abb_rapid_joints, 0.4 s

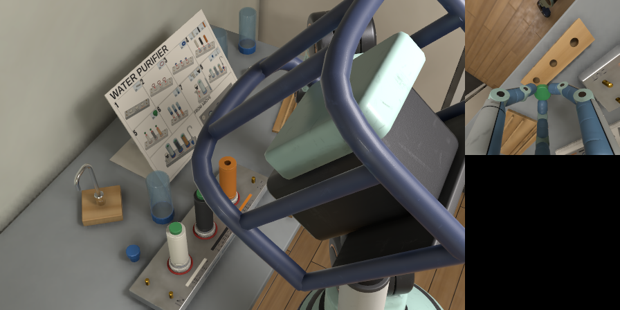R joints 53 36 111 9 29 -76, 263 -378 78, 0 -1 -100, 97 26 0, 23, tips 0 -19 146, 17 9 146, -17 10 146. Torso joints 302. Base. Camera -69 547 1189, 34 -57 -75, -86 -50 0
MoveAbsJ [53.3,36.1,111.4,9.4,28.9,-76.2], vmax, fine, tool0;
g_MoveTo 22.9;
Set_thumb [0.0,-19.5,146.0];
Set_index [17.0,9.5,146.1];
Set_middle [-16.7,9.7,146.1];
Set_torso [301.8];
Set_base [0.0,0.0,0.0];

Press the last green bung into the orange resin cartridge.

MoveAbsJ [45.9,26.9,113.8,7.0,35.7,-77.2], vmax, fine, tool0;
g_MoveTo 8.0;
Set_thumb [0.0,-11.7,142.9];
Set_index [6.4,3.4,140.9];
Set_middle [-7.7,3.7,141.1];
Set_base [-0.1,-0.1,0.0];
